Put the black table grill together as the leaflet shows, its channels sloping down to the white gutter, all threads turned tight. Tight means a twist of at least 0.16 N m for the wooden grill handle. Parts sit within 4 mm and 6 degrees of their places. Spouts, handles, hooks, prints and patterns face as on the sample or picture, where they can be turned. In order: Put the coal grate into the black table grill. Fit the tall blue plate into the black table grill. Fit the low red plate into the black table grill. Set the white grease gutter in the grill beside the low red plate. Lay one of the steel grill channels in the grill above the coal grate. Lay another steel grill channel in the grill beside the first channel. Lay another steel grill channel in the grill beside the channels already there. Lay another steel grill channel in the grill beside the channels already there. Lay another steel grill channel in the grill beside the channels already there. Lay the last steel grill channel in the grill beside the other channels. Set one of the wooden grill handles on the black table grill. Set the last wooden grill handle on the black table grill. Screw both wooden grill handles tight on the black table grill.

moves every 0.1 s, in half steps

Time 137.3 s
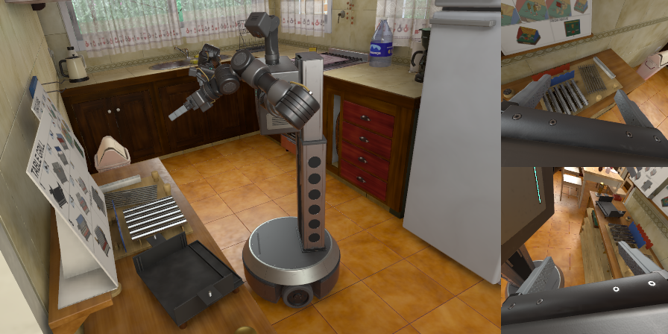C527 R446604672520546413419458459110e443612781 L428592544415551513520509597110e526579494

hold
hold
L500504500502500499500
L498512501506500498500
L495518504509500495500e492516496
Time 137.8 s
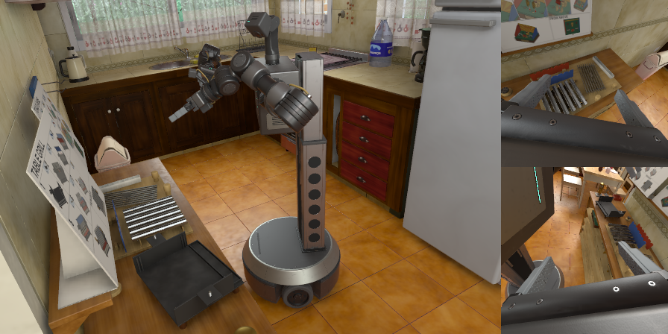C527 R446604672520546413419458459110e443612781 L428594544416552515521506598110e525581493

L495526506512500493500e492516496
L493532510515500491500e485524494
L492540516517502489500
L489548521519504485500
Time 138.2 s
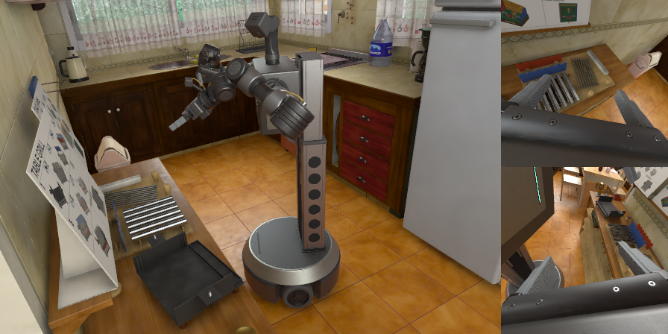C527 R446604672520546413419458459110e443612781 L426601547420555522521493597110e521586492

L488550530521506484500e461540492
L486554538521506481500e454542495
L485554547521508481500e447542500
Re498500501 L487558555520510477500e438538502
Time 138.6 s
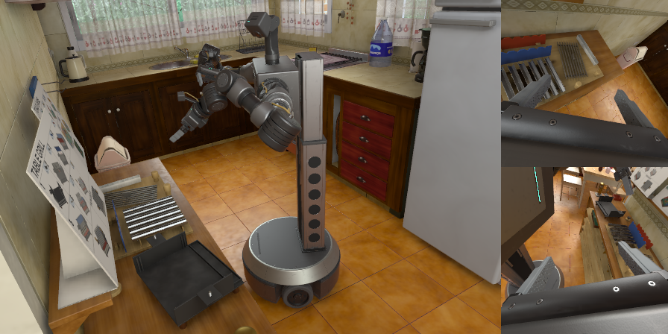C527 R446604672519546413419458459110e443612781 L423613555429561535524475594110e512594491

L489558564519512475500e432534507
Re501500502 L491554573514514476500e423522509
Re501502502 L495556575510516474500e418514515
L497550575506516472500e418504518
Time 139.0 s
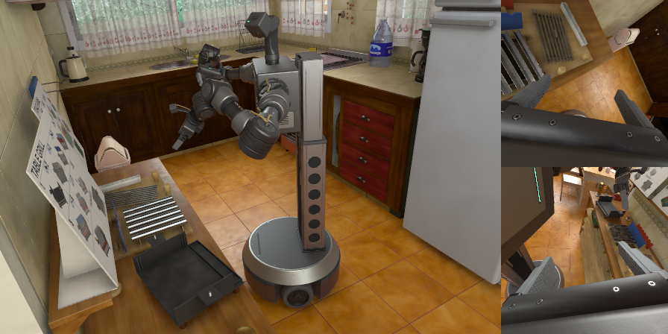C527 R446604672519546413419458460110e443612781 L421625570446569548528461588110e496600493

L503550576502516470500e414492523
L508548570496516472500e415486527
L511548560492516473500e419474532
Re500500500 L513544550488514474500e424464536
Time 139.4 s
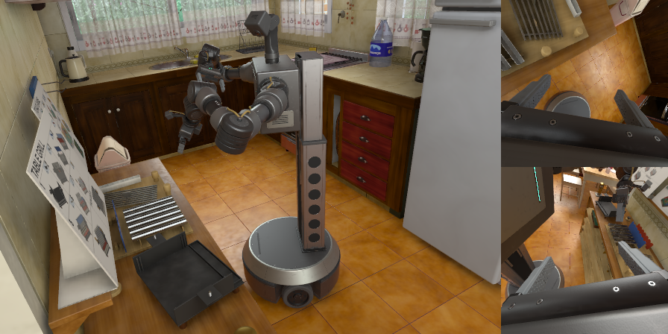C527 R446603672519546413419458460110e443611781 L422635584467579551529458586110e479597499

L518542539483510475500e431454538
L517540525477508477500e435452540
L513532513474506480500e442440540
L514530502474504482500e452438542
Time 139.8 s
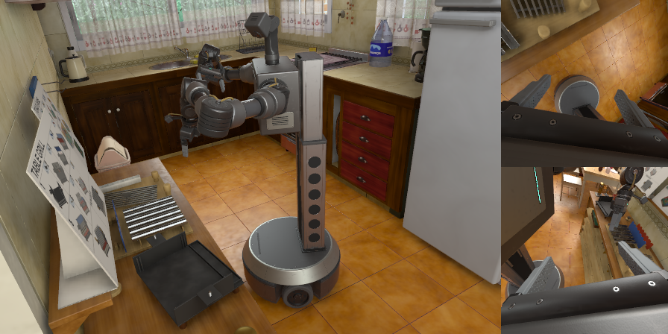C527 R446604672520546413419458459110e443612781 L425643589483591538528468590110e465586507

L513524490473500485500e462440539
L511520481475498487500e471442538
L507516477474496490500e475444537
L506510472475496491500e481446535
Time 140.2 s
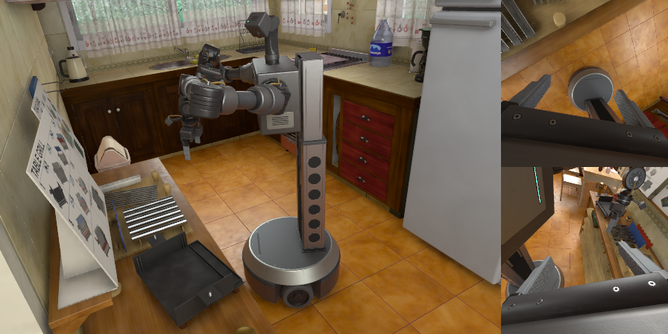C527 R446604672520546413419458459110e443612781 L427647585491598520524483596110e458574515

L504506469477496493500e488450530
L501502472481496495500e491460527
L502502476485496497500e494468522
L503500480489496499500e498474517
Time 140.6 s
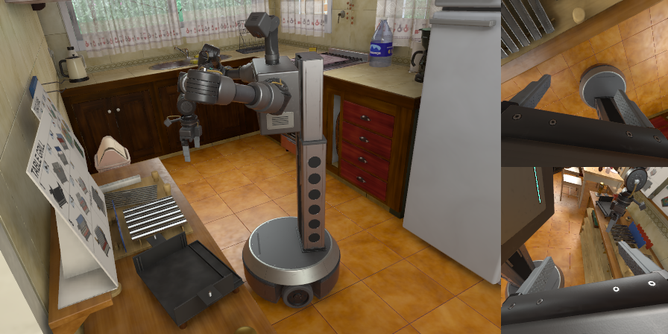C527 R446604672520546413419458459110e443612781 L428648579494600507521495598110e456565520

L500498487492496499500e497482512
L500498493
L500500497
hold
hold
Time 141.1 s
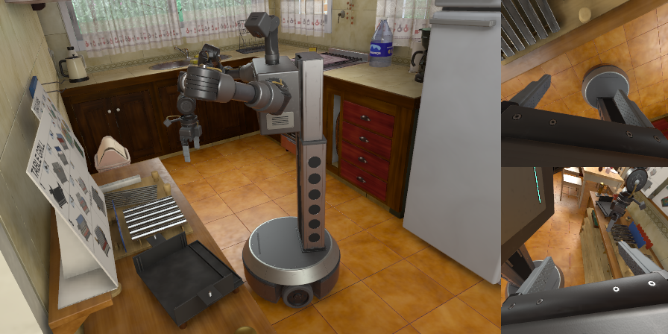C527 R446604672520546413419458459110e443612781 L428648578494600504519497598110e456563521

hold
hold
R498502501502502499500
R497510502506504495500
R495518504511508491500e502480506
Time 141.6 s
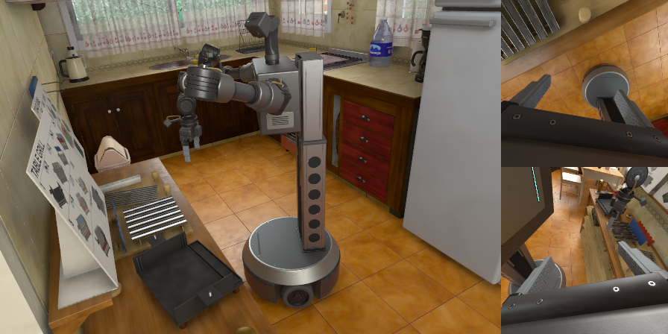C527 R446605672519548414417461460110e443611781 L428648578494600504519497598110e456563521

R492524506516512488500e506470511
R489530511522516486500e509464511
R486536518525520483500e503460510
R483542523530526480500e507454510
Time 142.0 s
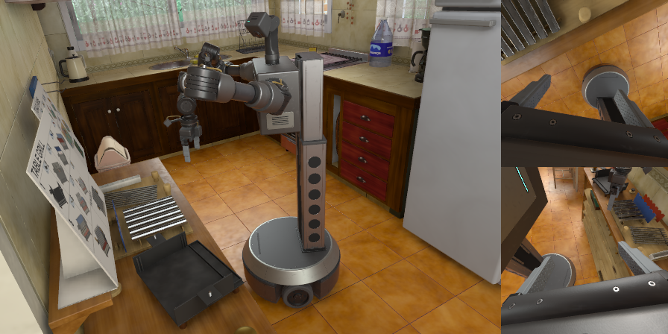C527 R443612675514559421409477466110e444604783 L428648578494600504519497598110e456563521

R479548531531530478500e511452514
R477552543533536477500e521448517
R475552552534544476500e523446520
R473552564536550475500e526442518
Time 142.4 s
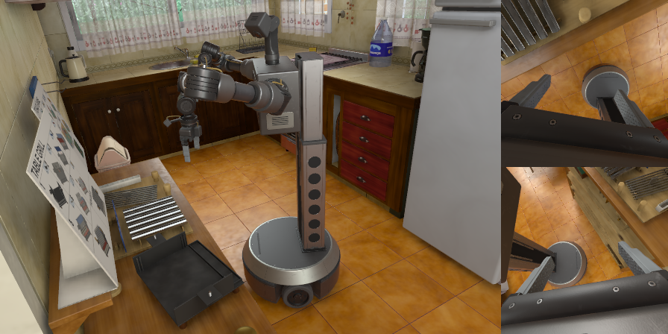C527 R438623685506575435400500491110e448594786 L428648578494600504519497598110e456563521

R475552575536554475500e530446520
R475550585536558475500e534446522
R478548595534562476500e540448522
R483544602531566478500e545452523
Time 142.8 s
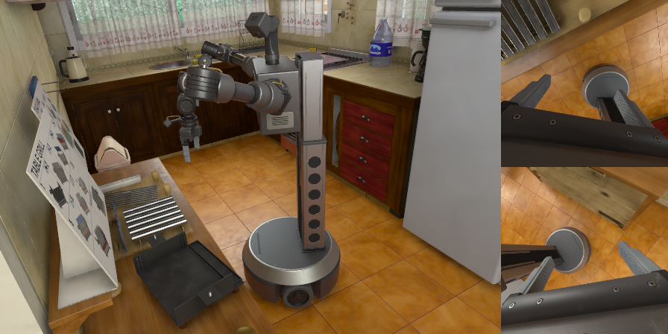C527 R433634703497589455408515536110e455583791 L428648578494600504519497598110e456563521

R491538606530568480500e547456522
R497536611527570479500e550464522
R503534609524570482500e551474524
R509532607521570484500e552476518
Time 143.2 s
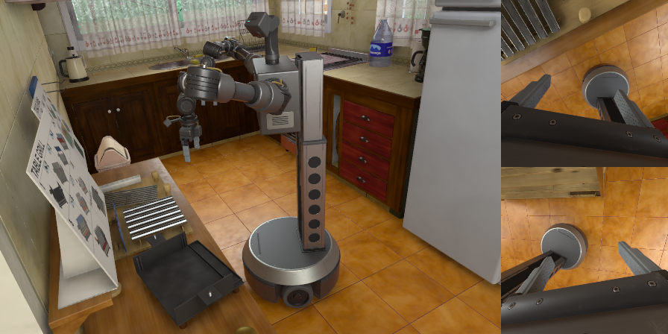C527 R432641726492596475441516579110e466576796 L428648578494600504519497598110e456563521

R517528603519568485500e552480518
R522526594517564487500e546488517
R527526585516560488500e541496517
R530524575514556489500e538498516
